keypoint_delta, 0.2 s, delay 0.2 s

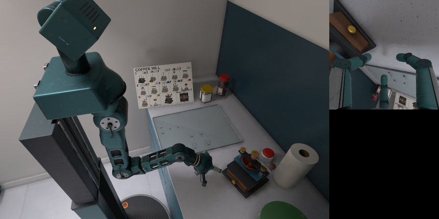R 194 905 534, 45 83 34, -79 19 59, 68, tips 0 -43 153, 36 21 153, -36 21 153. Base. Camera 991, -3 68 73, 100 4 0

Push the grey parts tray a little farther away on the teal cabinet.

R448493573506511498428523486t500485500i514508500m486508500 B500500500
